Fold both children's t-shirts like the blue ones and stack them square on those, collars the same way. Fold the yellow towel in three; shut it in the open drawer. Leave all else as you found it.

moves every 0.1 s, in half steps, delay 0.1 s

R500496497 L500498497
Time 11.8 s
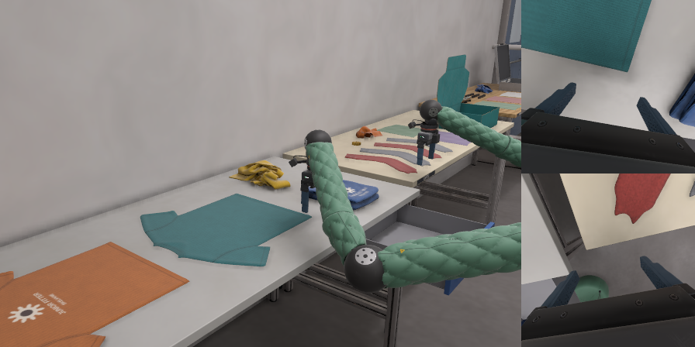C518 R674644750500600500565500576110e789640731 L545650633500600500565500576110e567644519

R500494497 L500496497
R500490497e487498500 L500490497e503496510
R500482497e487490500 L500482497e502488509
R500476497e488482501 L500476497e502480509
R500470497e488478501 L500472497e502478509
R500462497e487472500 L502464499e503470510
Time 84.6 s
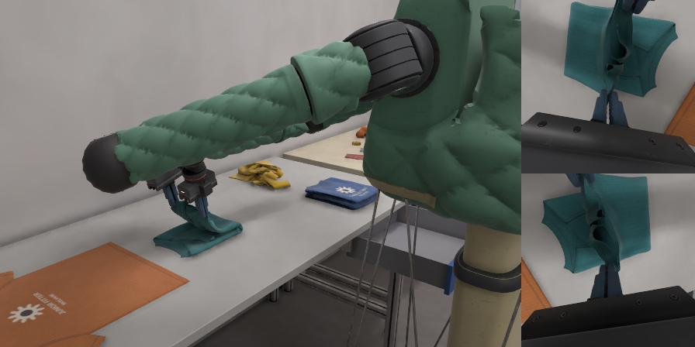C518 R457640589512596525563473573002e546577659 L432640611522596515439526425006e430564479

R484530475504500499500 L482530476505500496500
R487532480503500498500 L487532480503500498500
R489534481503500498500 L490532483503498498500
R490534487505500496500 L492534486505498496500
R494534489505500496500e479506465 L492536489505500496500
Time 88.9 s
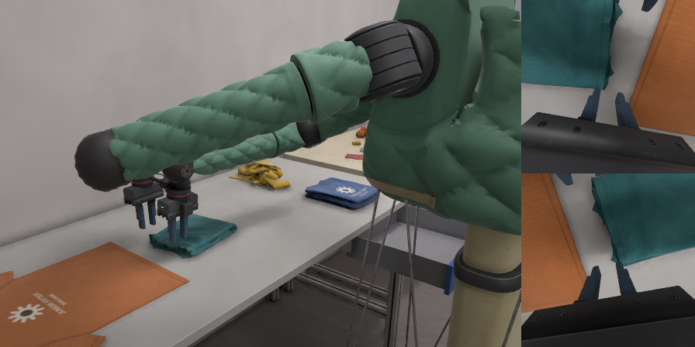C518 R441647570494600504565501576028e542586647 L414647591505600496436500423028e430560472

R510460503 L504460509
R513464508 L508464514e493488525
R520468513 L513466520
R527466520 L517466527
R530468527 L524470532
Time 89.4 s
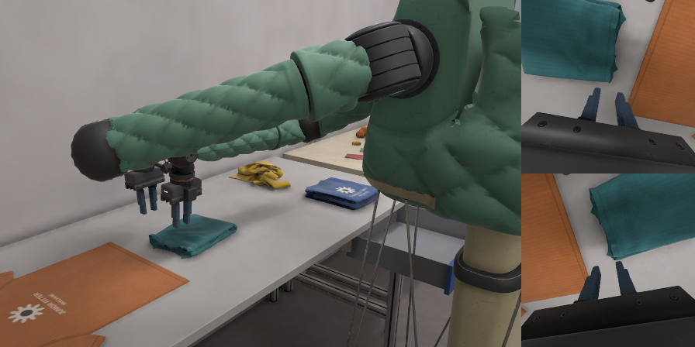C518 R444638572494600504565501576028e543583651 L416637595505600496436500423028e428556474

R535472531e517488530 L527470537
R541474535 L532472543
R545476541 L537474550
R549478546 L539476553
R552480551 L544478560
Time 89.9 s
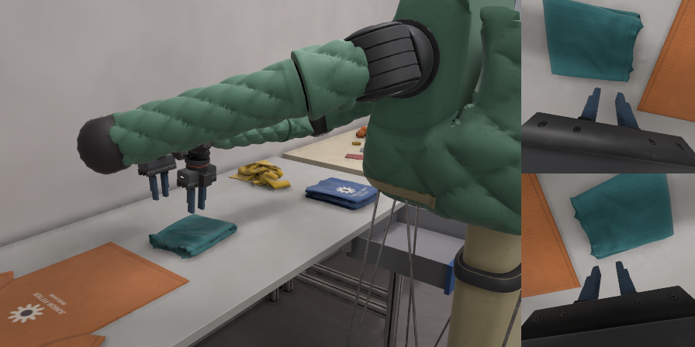C518 R454631582494600504565501576028e551580662 L424631607505600496436500423028e428555483

R556484556e547490547 L546482563
R558486559 L552486566
R560488560 L553488568
R555492554 L547492560e510506574
R545494544 L538494549
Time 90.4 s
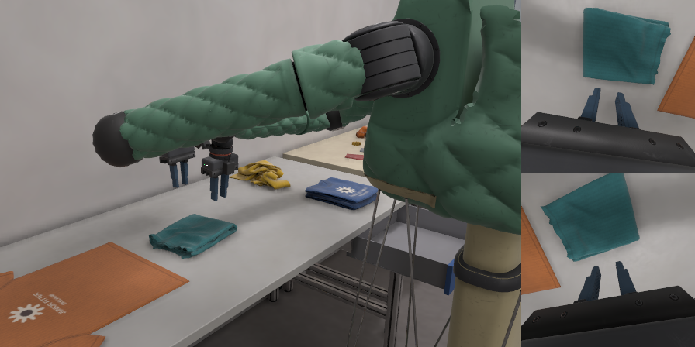C518 R469627598494600504565501576028e567578676 L436627625505600496436500423028e429557500

R533498531 L528494534
R522498516 L518496521
R512498509 L510496510500500500500
hold
hold
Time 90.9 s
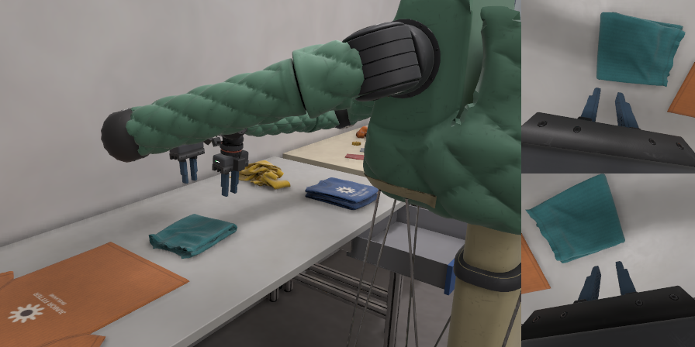C518 R476627604494600504565501576028e575578682 L442627632505600496436500423028e430557509

hold
R502510513498498501520e509498506 L510512503497498502520
R503526528495494504500 L518530507494496505500
R504544542492490506500 L523548511492492506500
R503558548490488507500 L524562512490490507500
R500564540490490507500 L520570507490490507500
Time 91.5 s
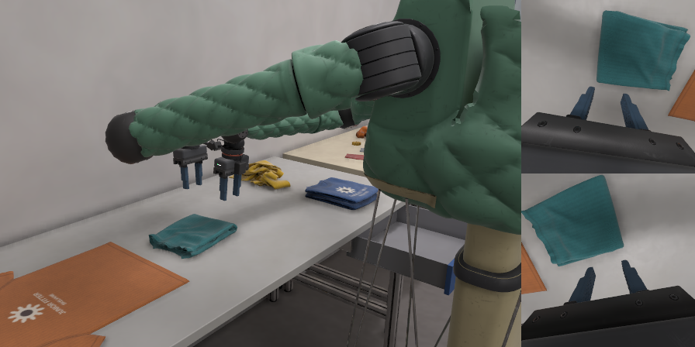C518 R475633609492600501561505579048e581579685 L444633634503600492439495421048e432560513

R499568526492490506500 L514570502493492508500
R496574515495494504500e516526491 L509572498496496505500
R496572508e504526485 L509568498
R498558501e498524484 L505556496500500500500
R500544500 L503542498
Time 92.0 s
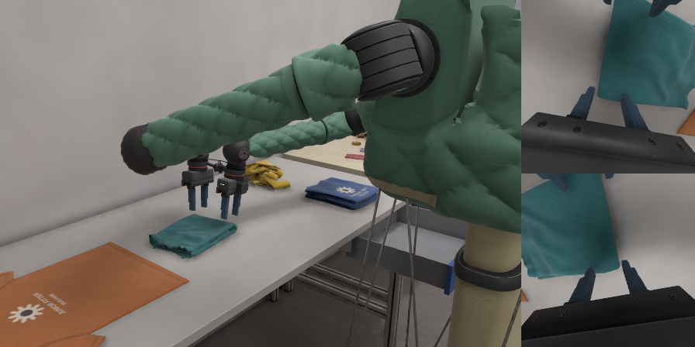C518 R474653616488599494555512582048e589586684 L448654635499599486444488418048e437569519

R500522500 L503518500
L503502500
hold
hold
R502498499
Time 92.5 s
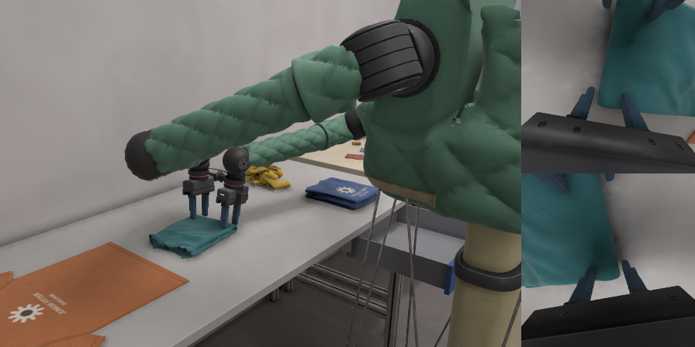C518 R474660617488599494555512582048e589588683 L448660635499599486444488418048e439572520

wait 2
R502498499
hold
L500496497
hold
L502498499
hold
R502498499
R502500499 L502500499
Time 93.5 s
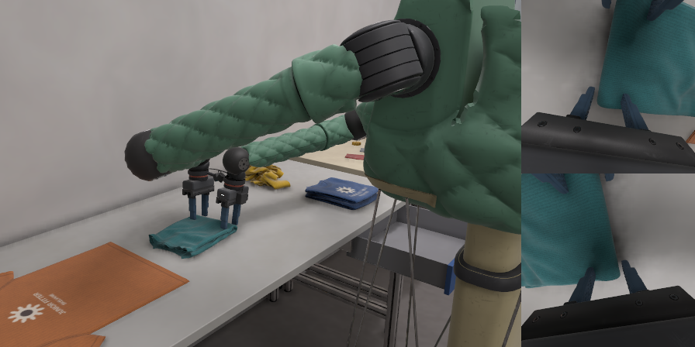C518 R474660617488599494555512582048e589588682 L448660635499599486444488418048e439572520

R500502497 L502502499
R500504497 L502504499
R502504499 L502504499
R502502499 L500502497
R502502499 L502502496
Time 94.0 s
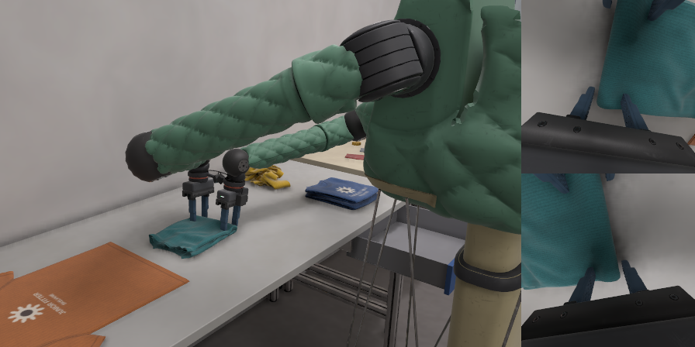C518 R474661616488599494555512582048e589589682 L447661634499599486444488418048e439572520

R502504499 L503504498
R502504499 L502504499
L502502499
R502500499 L503502498
R502502499
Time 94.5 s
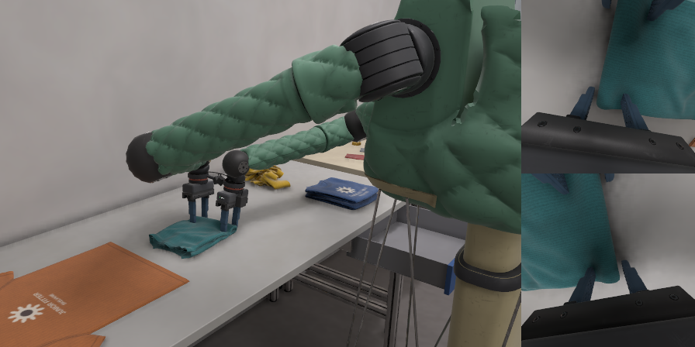C518 R474662616488599494556512582048e589590682 L447663634499599486444488418048e439573520

L502500499
R502500499 L502500499
L502502499
hold
hold
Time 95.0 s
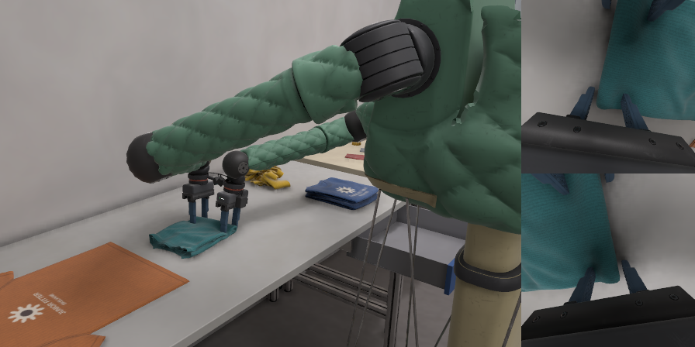C518 R474663616488599494556512582048e589590681 L447663634499599486444488418048e439573520

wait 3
R502500499500500500493 L502498499500500500493
R500500497 L500498497
R498498494 L500500493
R497498492500500500493 L498500491500500500493
R497500492 L497500492
R497500492500498500493 L497502492502500499493
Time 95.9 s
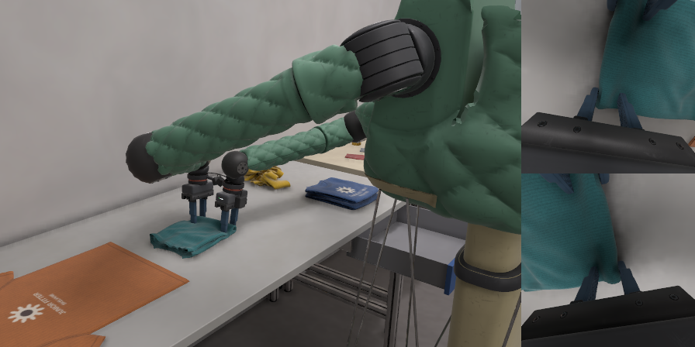C518 R473663615488599493556512582035e588590681 L447663633499599486444487418035e439573519

R496500491 L497502490
R497502492500500500493 L497502490500500500493
R498502491 L496502491
R501502494502500499493 L498502494500500500493
L499502496
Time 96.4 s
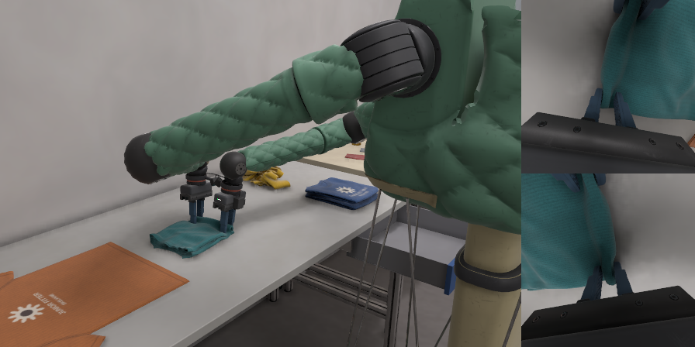C518 R472663613488599493555513583016e587591680 L446663631499599486444488418017e439573518

R502504499500500500494 L500502497500500500493
hold
R503504500500500500496 L500504497500498500496
hold
R504504499502500499497 L500506497500500500497
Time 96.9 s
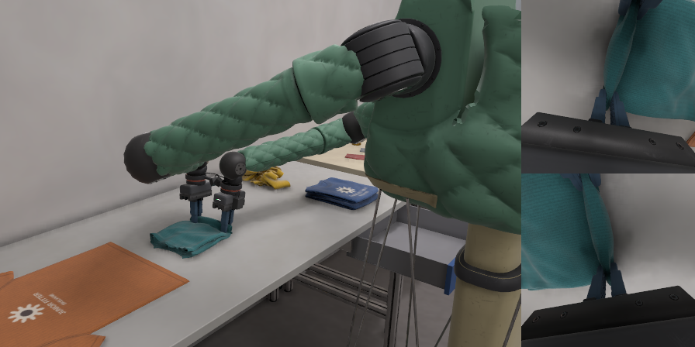C518 R471663613487599493555513583010e586591680 L446663631499599486444487418009e438573517

hold
R503504500500500500497
R502500499500500500504 L500502497
R502494496 L499494496502500499497
R498482491502502499500 L496482491
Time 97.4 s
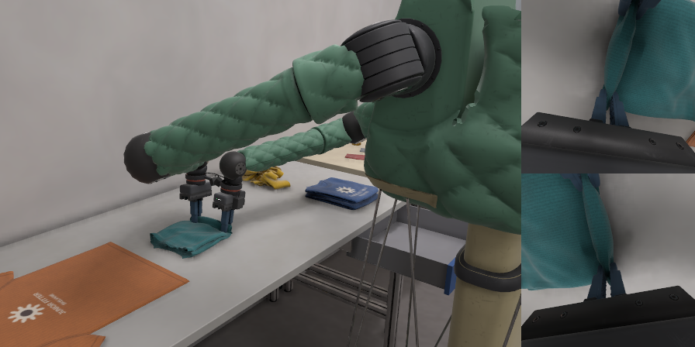C518 R471662613487599493555513583009e586591680 L446662631499599485444487418007e438573517

R495466486 L491468484503500500500
R492448479 L487450480
R488436474502502499500 L487436475502500499500
R486432471e458476494 L487432472502500499500
R485432469502500499500 L483434470502500499500
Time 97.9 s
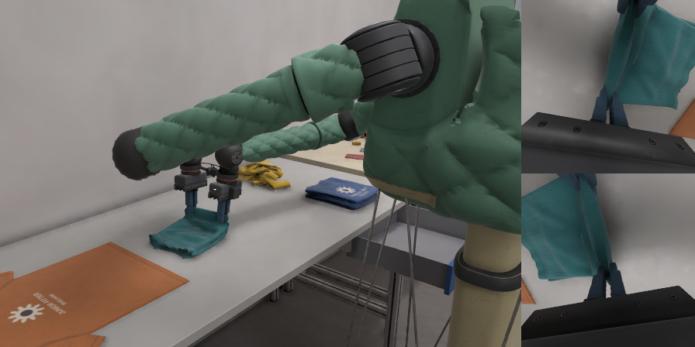C518 R469651608488599495556511582008e582588679 L442651626500599487444489418007e435568510

R481434471504500499500 L480434470503500498500
R481436467 L479434468
R479434465502500499500 L479434465502500499500
R480436463502500496500 L481436464e486468471
R481438464 L478436464502500499500
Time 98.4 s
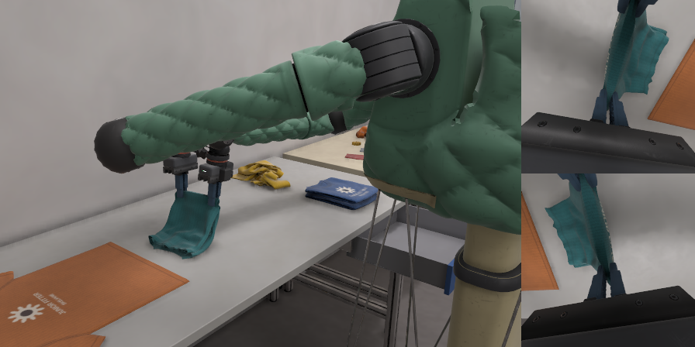C518 R463633599489599497556508582008e571582677 L436633617501599490444492418007e430560498

R479436465502502499500e450474480 L479436465
R481434467502502499500e451470481 L482434466502500499500
R485434469503500498500 L483434470503500498500
R487432472 L487432475
R489430478503500498500 L489432478503500498500
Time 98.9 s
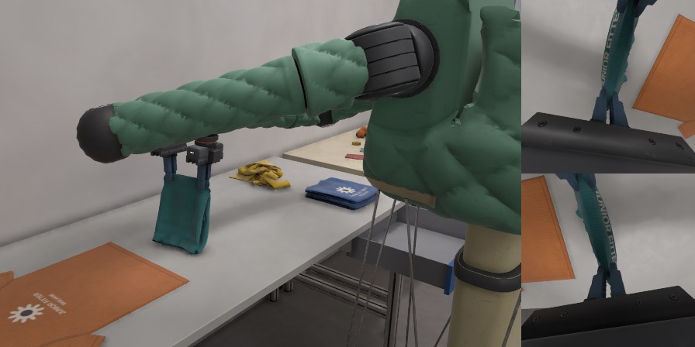C518 R457616590492600500557505582008e558574672 L430616608503600492443495418007e426551486

R494430482503500498500 L491430482503500498500
R494426482506500498500 L491426482503500498500
R495434486505500496500e463460487 L497434485502500496500
R496444488503500498500 L497442490503498498500
R501458494502500499500e481472494 L501460494
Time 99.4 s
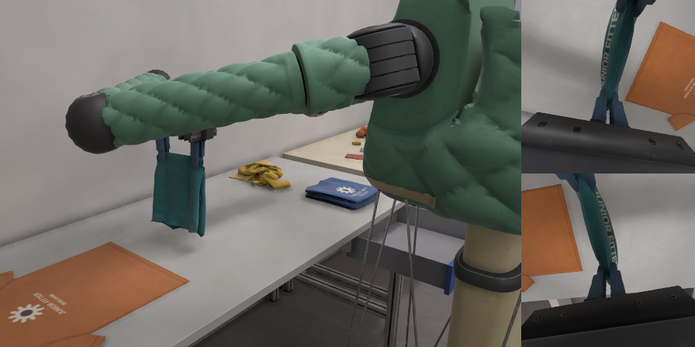C518 R454598585494600503557501582008e548564669 L427598603505600496443499418007e425544479

R502472496e484470499 L500472497502500499500
R502484499e490478500 L502484499
hold
hold
R504498499
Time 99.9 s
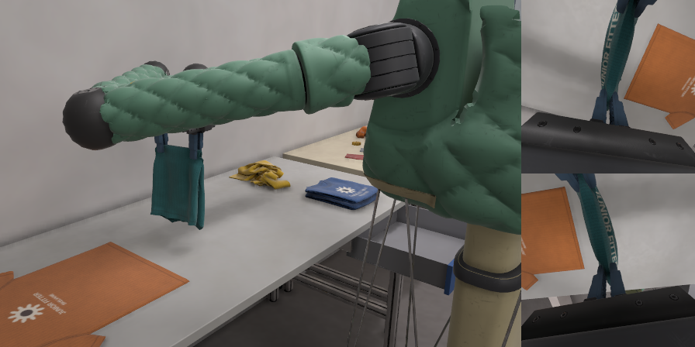C518 R453593585494600504556500583008e546558670 L427593602506600497444501417007e424541477

hold
hold
hold
R506496501 L506496501
hold
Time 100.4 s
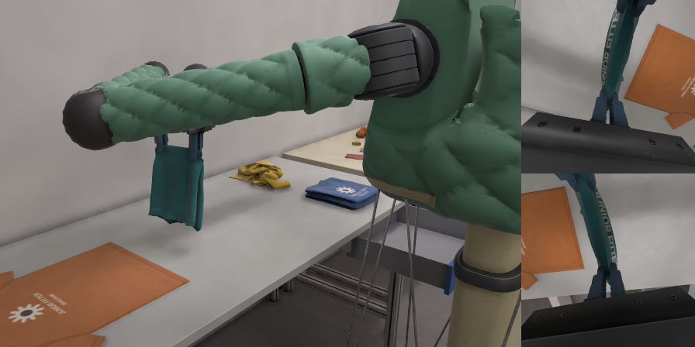C518 R454593585494600504556500583008e546558670 L427593602506600497444501417007e424541477

R506496501
hold
hold
hold
hold
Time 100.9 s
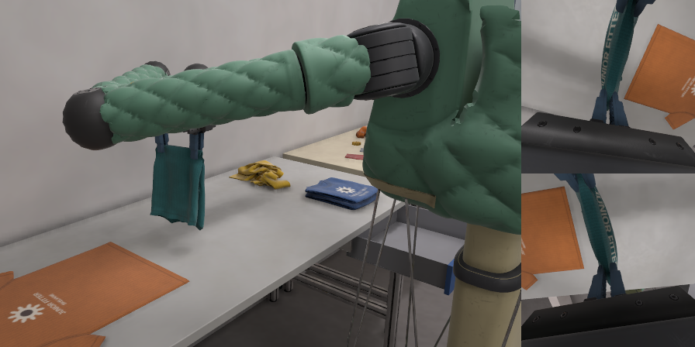C518 R454593585494600504556500583008e546558670 L427593602506600497444501417007e424541477

hold
hold
hold
hold
hold
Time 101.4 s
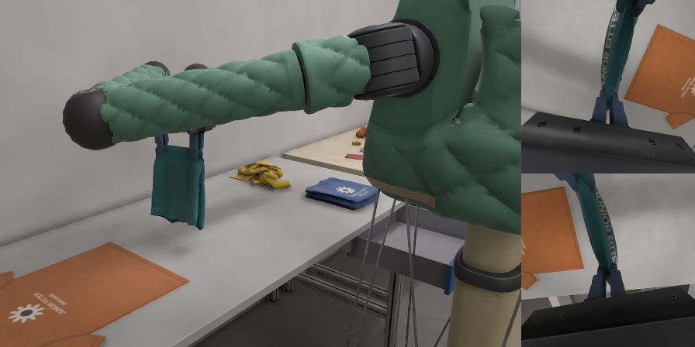C518 R454593585494600504556500583008e546558670 L427593602506600497444501417007e424541477

hold
hold
hold
hold
R507496502502496499500 L505494504500496500500
R510496507502494499500 L509494506500494500500
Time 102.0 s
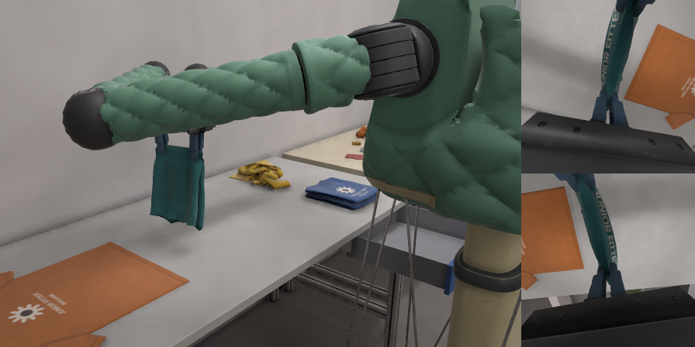C518 R454593585494600504556500583008e546558670 L427593602506600497444501417007e424541477

R515496514500494500500 L516494511498494501500
R523496521500494500500 L519494516498492501500
R530494530500492500500 L525494524500492500500
R536492535500490500500 L530492527500490500500e499500536
R542494544500488500500 L535492531500488500500
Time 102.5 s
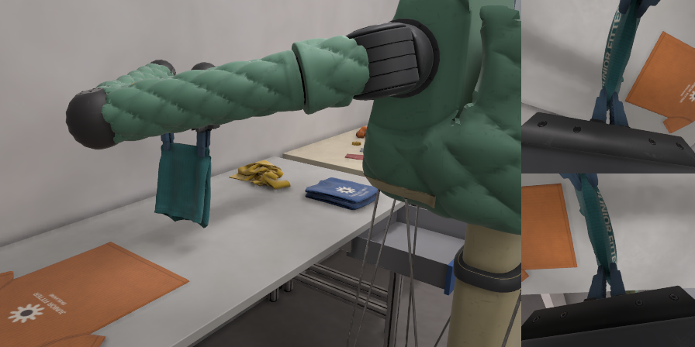C518 R459592590494600504550500587008e551557674 L432593606506600496450500413007e424542481

R548492549500486500500 L542490536500486500500
R554492557499484498500 L548492542500484500500
R558492562500482497500e562488546 L550492545500482500500
R560492565502482499500e568486549 L553492548500482500500
R563490568500482500500e578490549 L554492550501480502500
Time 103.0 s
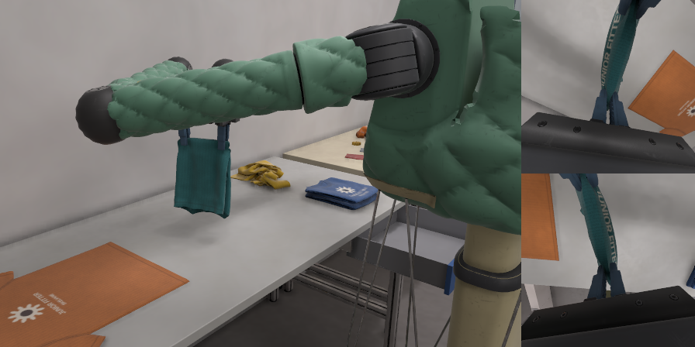C518 R473591606494600503536499593008e566556687 L443591618507600497464500407007e425543492

R563492568499480498500e580492545 L556492548501480502500
R560492568499480498500e580490541 L556492548500480500500
R561494569502480499500e584492540 L556494548500480500500
R561494569502480499500e583490535 L554494547500480500500
R560494568500480500500e585490531 L556494546502480499500
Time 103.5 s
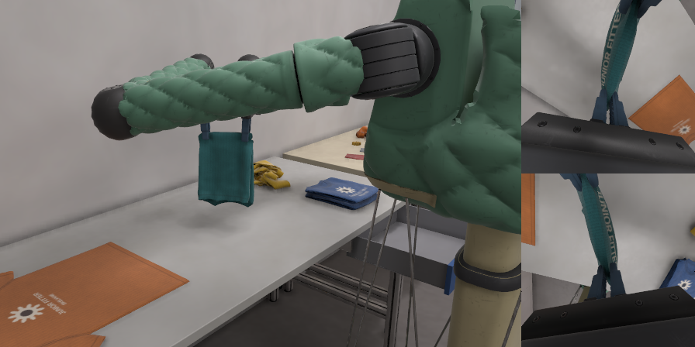C518 R489590625493600502518499598008e589552699 L458590631507600499482500402007e427545507

R559494570500480500500e589486529 L558494549502480499500
R558496569500480500500e585486524 L556496548500480500500
R558494569500480500500 L556494548500480500500
R557494567502480499500 L556496546500480500500
R556494568502480499500 L556496546500480500500
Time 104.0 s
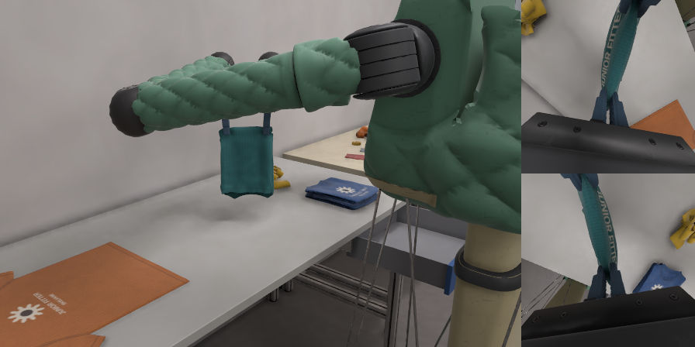C518 R505589645493600500499500600008e615548707 L474590645507600500501500400007e431547523

R554496567499480498500 L555496544500480500500
R553496568500480500500 L556496543501478502500
R552496566502480499500e574482505 L556496543503478500500
R552496566502480499500e571482502 L556496546502480499500
R552496566502480499500e572484499 L556498546500480500500
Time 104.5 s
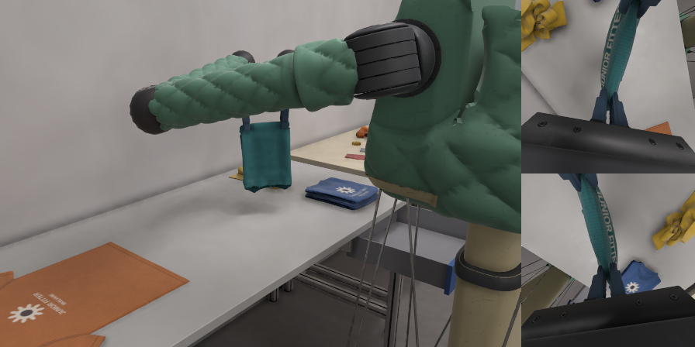C518 R520589665494600499480500598008e639543710 L489589659507600502521500402007e438549539

R553498568503478500500e572484497 L559498546501480502500
R553498568503478500500 L559498546503478500500
R552496566503480500500 L559498546503478500500
R550496568503478500500 L559498546503478500500e541502562
R549498566503478500500 L558498544504480502500
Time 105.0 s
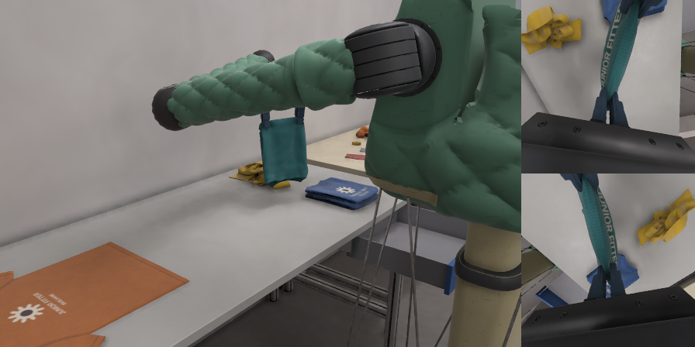C518 R535589685493600499461498592008e661537709 L506590672506600504540501408007e447551555

R547498567503480500500 L559498546504478502500
R549498566503480500500 L560500545503478500500
R550500568504478502500 L562500546503478500500
R548500569504478502500 L562500546504478502500
R547498567504478502500 L562500546504478502500
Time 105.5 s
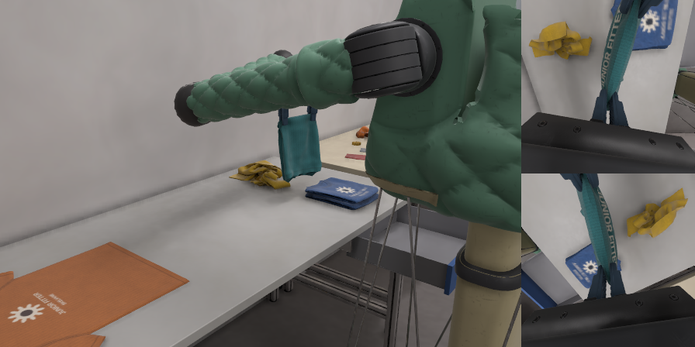C518 R548590704492600500443495582008e677533705 L522591686504600507558504418007e458551570

R545498561504480502500 L558500544504480502500
R542498556504482502500e530486490 L555500541504480502500
R534500549501484502500 L548500534502482503500e551492549
R528498541501484502500 L540498530502486503500
R526498535503486500500 L535496527503488500500
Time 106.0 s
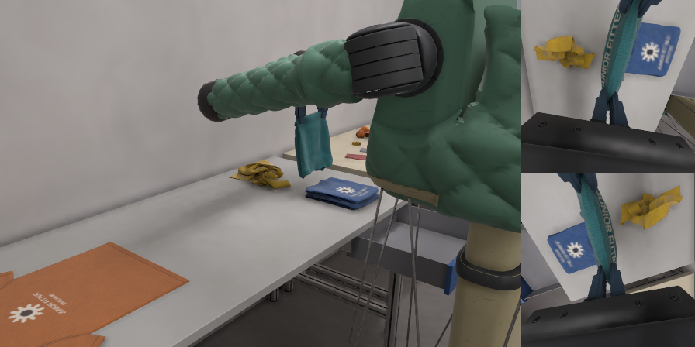C518 R559591721490600500429493570008e689529701 L537592699499600510571507430007e471551583

R520498527503490500500 L530498520503490500500
R515496521501492502500 L521498515501492502500
R511496514501494502500 L516496508501494502500
R506496505 L508496504
R503496500 L504496499
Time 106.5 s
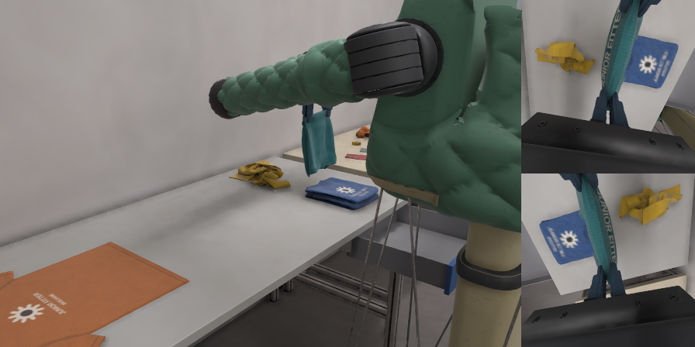C518 R564591728489599501424491564008e693528699 L543592704498599511576509436007e478550589

hold
hold
hold
L500498497500498500500
hold
R498496494
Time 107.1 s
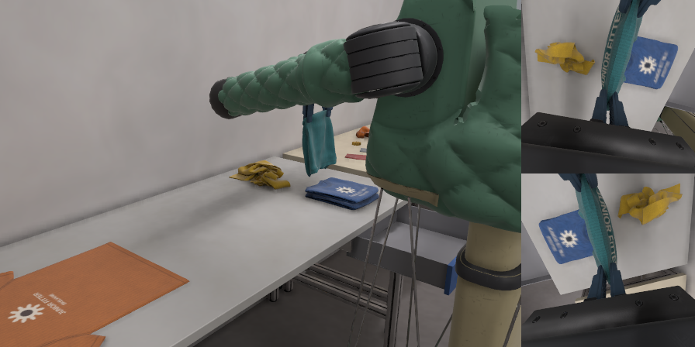C518 R564591728489599501424491565008e693528699 L544592704498599511576509436007e479550590

hold
hold
hold
hold
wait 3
R500498497502500503500 L501496494502500503500
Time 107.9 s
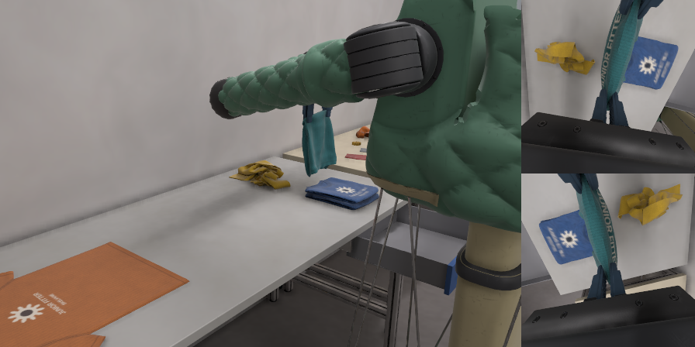C518 R564591728489599501424491565008e693528699 L543592704498599511577509436007e479551590

R500502497506500508500 L499496496508502507500
R500506497511500514500 L499500496511500512500
R498508497516498518500 L498504494516498518500
R498508497518498521500 L501506494518496521500
R497508500519500523500 L499508496518496521500
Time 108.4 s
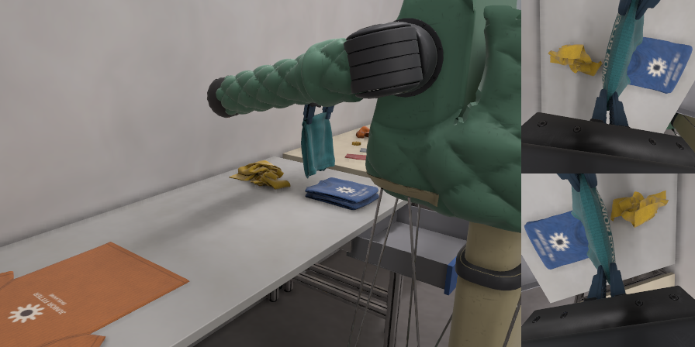C518 R563593728478597510426477563008e698527697 L543593704486597521575524438006e477549589

R498508497519498523500 L499510496518496521500
R496508498518498524500 L498510497518496521500
R496508498518498524500 L498510497518498521500
R497508500518498521500 L499508496518498521500
R498508497518500521500 L498506494517496523500e514492512
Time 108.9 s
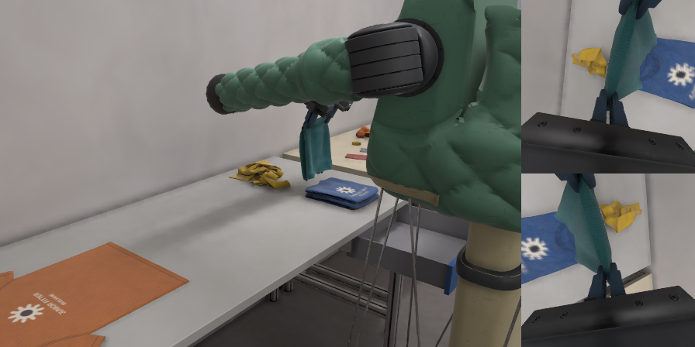C518 R563597728458587525433451556008e707524692 L543597704467587536569548446006e477547589

R498506497515500521500 L499506496515496521500
R499504496512498516500 L499504496513498515500
R499502496508498511500 L501504494508498511500
hold
L500498497501500502500
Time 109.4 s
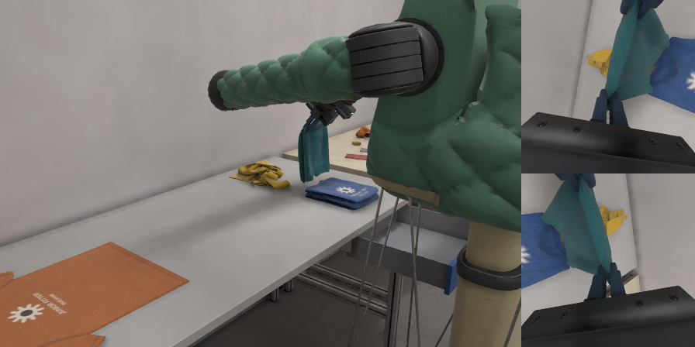C518 R562599728445577534440436549008e712523689 L543599703453577544562564454006e478546590

hold
hold
hold
hold
R500496497501500502500 L501496494
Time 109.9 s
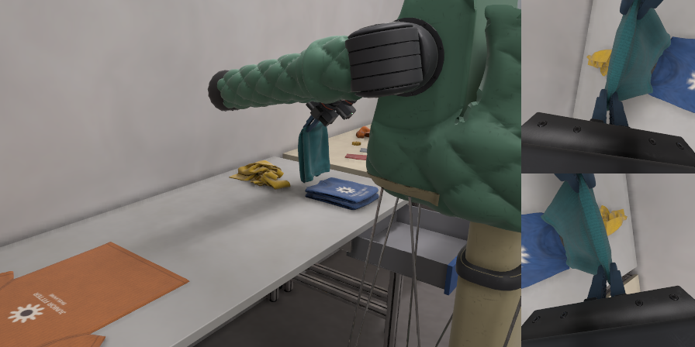C518 R562599728445577534441436549008e712523689 L543599703454577544562564454006e478546590

L498496494
L498496494
hold
hold
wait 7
R497500500 L496502498501498502500
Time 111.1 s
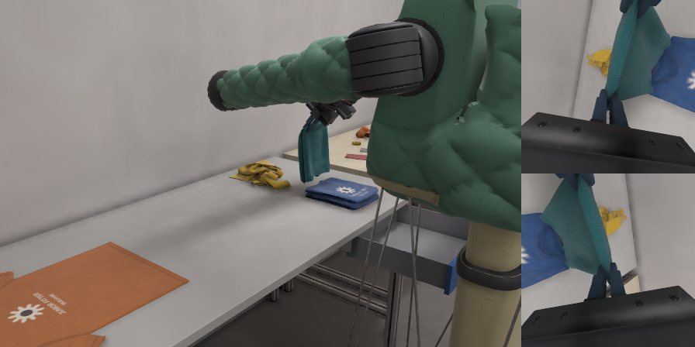C518 R562599728445576534441436549008e712523689 L543599703454577544562564454006e477546590

R494504502503502500500 L494506502
R491512504 L491512504
R492518506503502500500 L489518506504500502500
R496520501502502503500 L494520502e513510508
R504518492 L504516495502500503500
